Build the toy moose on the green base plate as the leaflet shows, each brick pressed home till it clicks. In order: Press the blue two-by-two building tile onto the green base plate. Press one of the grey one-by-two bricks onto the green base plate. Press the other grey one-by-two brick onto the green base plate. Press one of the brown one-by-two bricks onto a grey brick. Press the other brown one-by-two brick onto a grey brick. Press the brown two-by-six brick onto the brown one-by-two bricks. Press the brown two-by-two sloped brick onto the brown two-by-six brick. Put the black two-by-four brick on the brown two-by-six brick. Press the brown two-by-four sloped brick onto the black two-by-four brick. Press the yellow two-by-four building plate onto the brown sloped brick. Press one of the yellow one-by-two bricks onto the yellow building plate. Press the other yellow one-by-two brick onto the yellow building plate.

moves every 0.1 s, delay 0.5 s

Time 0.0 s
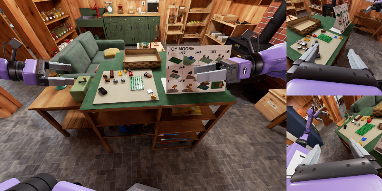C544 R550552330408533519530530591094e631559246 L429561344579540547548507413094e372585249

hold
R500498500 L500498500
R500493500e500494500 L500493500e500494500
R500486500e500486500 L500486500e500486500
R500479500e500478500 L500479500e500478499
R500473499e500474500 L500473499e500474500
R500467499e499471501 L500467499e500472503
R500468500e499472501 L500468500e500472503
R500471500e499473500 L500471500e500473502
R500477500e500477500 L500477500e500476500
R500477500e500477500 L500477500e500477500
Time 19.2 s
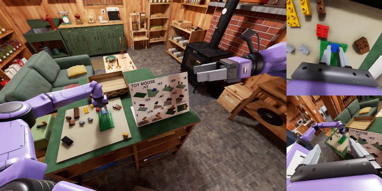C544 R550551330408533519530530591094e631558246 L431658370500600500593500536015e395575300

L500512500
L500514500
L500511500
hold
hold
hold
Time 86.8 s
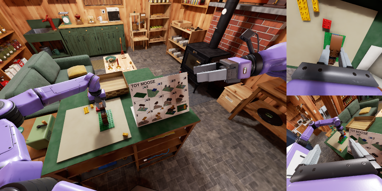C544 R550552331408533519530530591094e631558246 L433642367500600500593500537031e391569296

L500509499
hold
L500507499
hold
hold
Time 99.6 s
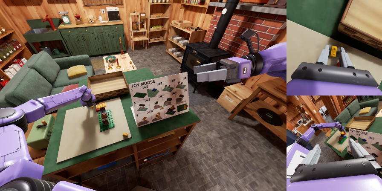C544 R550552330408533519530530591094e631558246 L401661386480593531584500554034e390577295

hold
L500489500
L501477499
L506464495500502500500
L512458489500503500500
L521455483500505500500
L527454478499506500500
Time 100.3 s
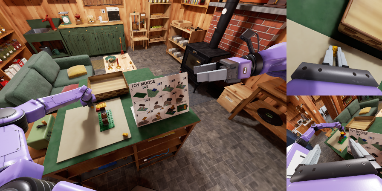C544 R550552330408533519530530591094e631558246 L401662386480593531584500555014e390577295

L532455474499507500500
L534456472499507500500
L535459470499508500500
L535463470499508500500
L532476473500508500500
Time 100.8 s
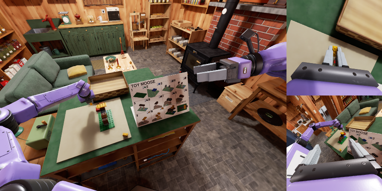C544 R550552330408533519530530591094e631558246 L405648383481593532585500552014e386573290

L528491477500506500500
L519508485500504500500
L510519492
L503518498
L500510500
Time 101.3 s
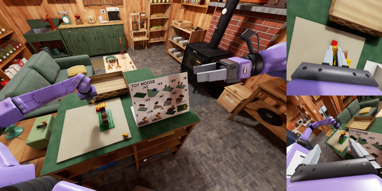C544 R550552330408533519530530591094e631558246 L419629371484593533591500542014e382570283

hold
hold
hold
L500505498
L500509497
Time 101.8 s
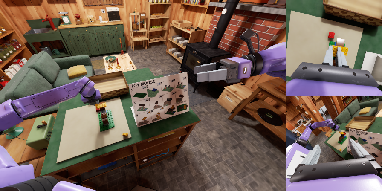C544 R550552330408533519530530591094e631558245 L427631365486593534593500537014e381570282

L500509499
L499504502
L499501504
L500501505
L501501501
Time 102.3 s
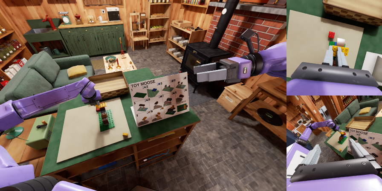C544 R550552330408533519530530591094e631558246 L426632365486593534593500537014e381570282

L503500497
L502500498
L501500502
L500500503
L499500501
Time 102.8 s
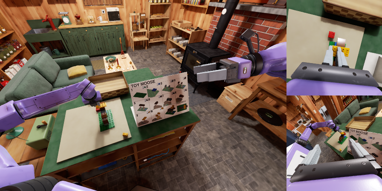C544 R550552331408533519530530591094e631558246 L426634365486593534593500537014e381570282

hold
hold
L500500499
hold
hold
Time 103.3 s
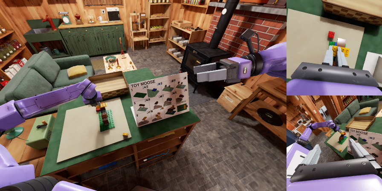C544 R550551331408533519530530591094e631558246 L427634365486593534593500537014e381570283

L501504499499500500500
L501507498
L501508498
hold
hold
hold
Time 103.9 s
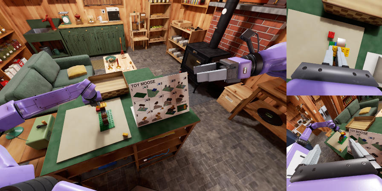C544 R550552330408533519530530591094e631558246 L427634365486593534593500537014e381570282

L500502499
L500500500
hold
L500500500500500500515
hold
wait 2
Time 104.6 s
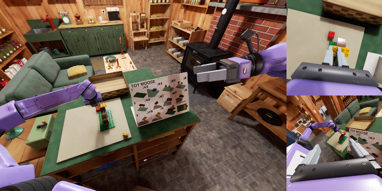C544 R550552330408533519530530591094e631558246 L427634365486593534593500537014e381570283

L500498500
L500487500
L503477498500501500503
L516478488499504500500
L530489476498508500504
L543504466497512500500
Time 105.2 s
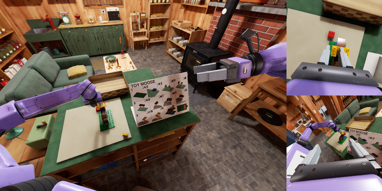C544 R550552330408533519530530591094e631558246 L427634365486593534593500537029e381570282

L548514462497514499504e503503505
L551521461497514499500e506504510
L551524460497514499503
L551524460498514499500
L551524460498514499505
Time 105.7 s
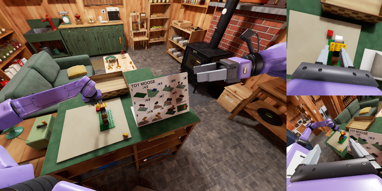C544 R550552330408533519530530591094e631558246 L431628362487593534594501533036e381569282

L550525460498514499500
L548526462498514499500
L541527467499512499500
L533528474499510499500
L522529482
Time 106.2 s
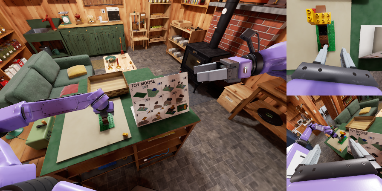C544 R550551330408533519530530591094e631558246 L455637343495595532599501511048e385569288

L513527490499504499500
L505519495
L501510498e501508501
hold
hold
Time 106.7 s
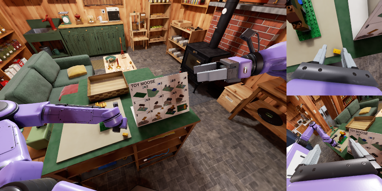C544 R550551330408533519530530591094e630558246 L472647330501595531600501494048e392570297

hold
L500506501501500500500
L500513502
L500518501
L500517501501500500500
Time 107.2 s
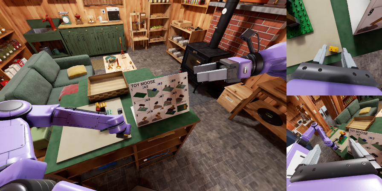C544 R550551330408533519530530591094e631558246 L475655327503595530600500491048e395574300

L500512500
L500507500
hold
hold
hold
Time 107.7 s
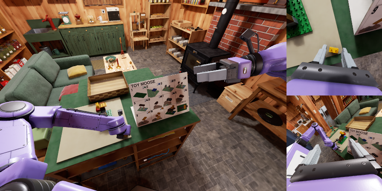C544 R550552330408533519530530591094e631558246 L475658328503595531600500491048e396575300

L500499500500500500460
L500499500500500500460
L500500500500500500460
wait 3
L500499500500500500469
hold
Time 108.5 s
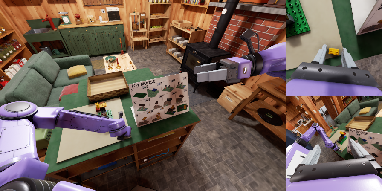C544 R550552330408533519530530591094e631558246 L475662328503595531600500491048e397577301

hold
hold
hold
hold
L499487500
L499473501
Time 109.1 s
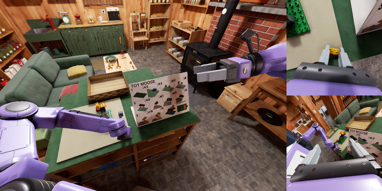C544 R550552330408533519530530591094e631558246 L475662328503595531600500491030e397577301

L495459506499504500500
L489455512498509501500
L481460521498516501500
L476467527497521501500
L473476531497523501500
L473481532498524501500
L472484532499525501500
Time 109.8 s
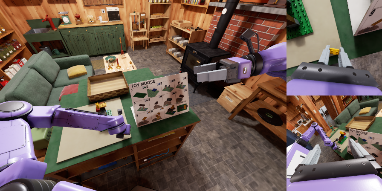C544 R550552330408533519530530591094e631558246 L475654328503595531600500490030e395574299

L472485532499525500500
L472485532499525500500
L472485532500524500500
L473485532501524499500
L473485532501524499500
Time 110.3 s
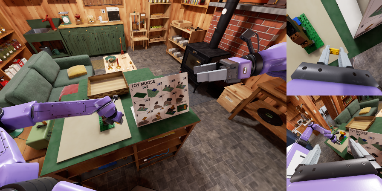C544 R550552330408533519530530591094e631558246 L464640341511596525591500459030e385569288

L473486532501525499500
L473487531501524499500
L475491528502522498500
L479495524502519498500
L484503518502514499500
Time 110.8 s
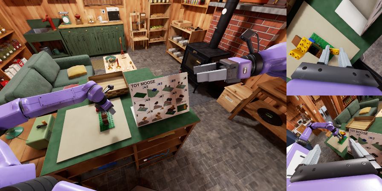C544 R550552330408533519530530591094e631558246 L453634353519596519573500432030e383569285

L489509512501510499500
L494510506
L498506503
hold
hold
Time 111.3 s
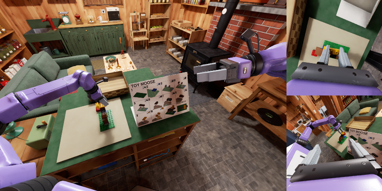C544 R550552330408533519530530591094e631558246 L442629366527595513546499411030e384568287

hold
L502504498500501500500
L503508498
L502508499
L500504502
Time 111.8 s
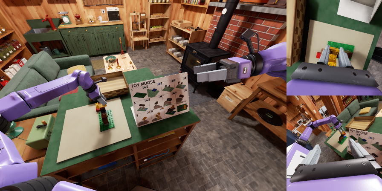C544 R550552330408533519530530591094e631558246 L439632369529595511538500407030e386568289

L498501503
L497500503
L499500499
L500500496
L500500498
L498499501
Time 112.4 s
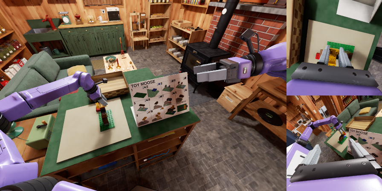C544 R550552330408533519530530591094e631558246 L440634369529595511537500407030e386568289

L499500502
L500500501
hold
L501500499
hold
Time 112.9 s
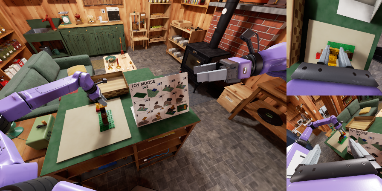C544 R550552330408533519530530591094e631558245 L439634369529595511537500407030e386568288

hold
hold
L500498500
L500496499
L501497499
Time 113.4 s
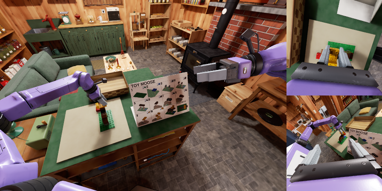C544 R550552330408533519530530591094e631558246 L439634369529595511537500407030e386568289

L502500499
L502503498
L502504498
L500503499
L499502502
L497502503
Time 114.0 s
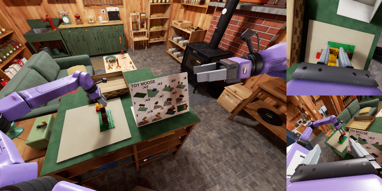C544 R550552330408533519530530591094e631558246 L439633369529595511537500407030e386568289

hold
L498501500
L500501497
L499501498
L498500501
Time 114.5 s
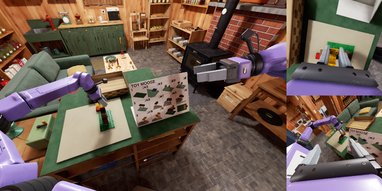C544 R550552330408533519530530591094e631558246 L440634369529595511537500407030e386568289

hold
L500501501
hold
L501501499
hold
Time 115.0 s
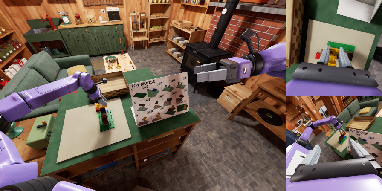C544 R550552330408533519530530591094e631558245 L439634368529595511537500407030e386568288

hold
L501504499
L501507498
L501508498499500501500
hold
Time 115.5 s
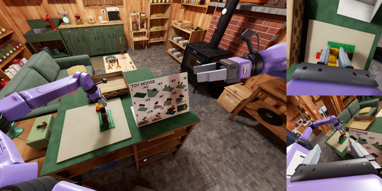C544 R550552330408533519530530591094e631558246 L439634369529595511537500407030e386568289

hold
hold
L500502499
L500500499499500499515
hold
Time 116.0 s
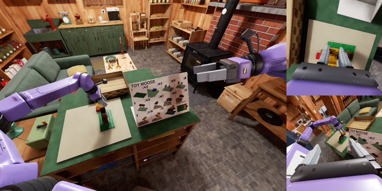C544 R550552331408533519530530591094e631558246 L439635369528595512537500407030e386568289

hold
hold
L500497500
L500489500
L499478499501500501503
L492472492504500504500
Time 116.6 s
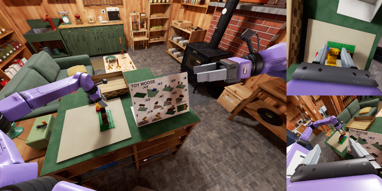C544 R550552330408533519530530591094e631558245 L439635369529595511537500407045e386568289

L483470482507499508505
L474475472509498512500
L468479467511497515506
L466484466511497516500
L468486467511497516500
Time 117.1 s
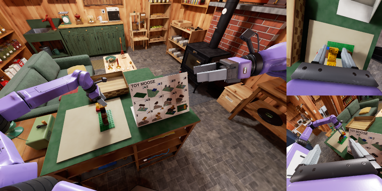C544 R550552330408533519530530591094e631558245 L439630368528595511537500407048e386568288

L474491473509498513500
L480495479507499510500
L488498488504499506500
hold
hold
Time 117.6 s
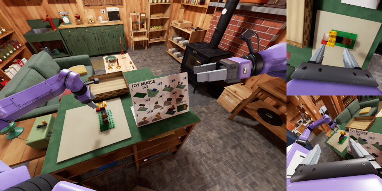C544 R550552330408533519530530591094e631558246 L427621357510596526538521410059e377571274

hold
L500500500
hold
hold
hold
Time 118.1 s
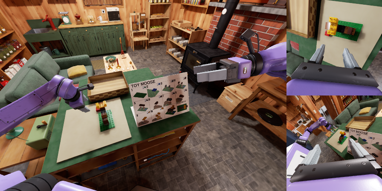C544 R550552330408533519530530591094e631558246 L421619350498594535537533413059e374578263

hold
hold
hold
hold
hold
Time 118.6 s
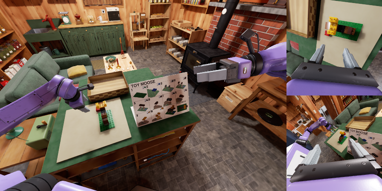C544 R550552330408533519530530591094e631558246 L421619350498594534537532413059e374578263

hold
hold
hold
hold
hold
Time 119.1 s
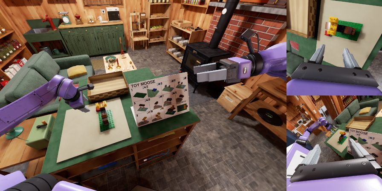C544 R550552330408533519530530591094e631558246 L421619350498594534537532413059e374578263

done
